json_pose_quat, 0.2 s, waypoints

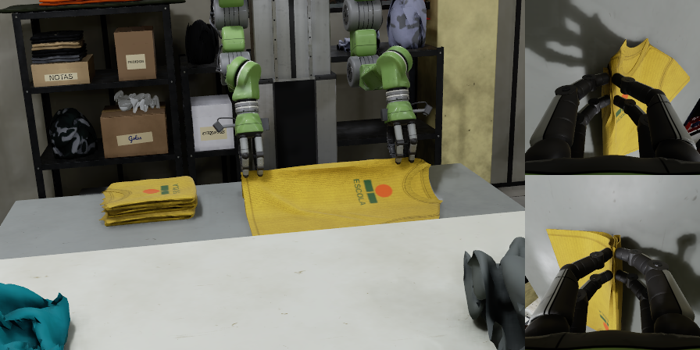R 438 -204 94, 32 0 -95, -95 0 -32, 1, tips 18 -6 147, 18 11 147, -18 10 147, -18 -7 147. L 438 197 95, 33 0 -95, 95 0 33, 0, tips 18 5 146, 18 -11 146, -18 -8 146, -18 8 146. Base. Camera 2211 -393 628, -95 11 -29, 13 99 -5
{"right": {"position": [0.438, -0.204, 0.094], "rotation": [0.114, -0.698, 0.698, -0.114], "gripper": 0.001, "thumb": [0.018, -0.006, 0.147], "index": [0.018, 0.011, 0.147], "middle": [-0.018, 0.010, 0.147], "ring": [-0.018, -0.007, 0.147]}, "left": {"position": [0.438, 0.197, 0.095], "rotation": [0.117, 0.696, 0.699, 0.118], "gripper": 0.000, "thumb": [0.018, 0.005, 0.146], "index": [0.018, -0.011, 0.146], "middle": [-0.018, -0.008, 0.146], "ring": [-0.018, 0.008, 0.146]}, "base": [0.000, 0.000, 0.000]}

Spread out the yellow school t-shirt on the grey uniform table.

{"right": {"position": [0.424, -0.204, 0.083], "rotation": [0.127, -0.696, 0.695, -0.128], "gripper": 0.000, "thumb": [0.018, 0.028, 0.122], "index": [0.018, -0.037, 0.109], "middle": [-0.018, -0.037, 0.109], "ring": [-0.018, 0.038, 0.109]}, "left": {"position": [0.424, 0.198, 0.084], "rotation": [0.129, 0.694, 0.697, 0.131], "thumb": [0.018, -0.027, 0.123], "index": [0.018, 0.034, 0.111], "middle": [-0.018, 0.038, 0.109], "ring": [-0.018, -0.037, 0.110]}}
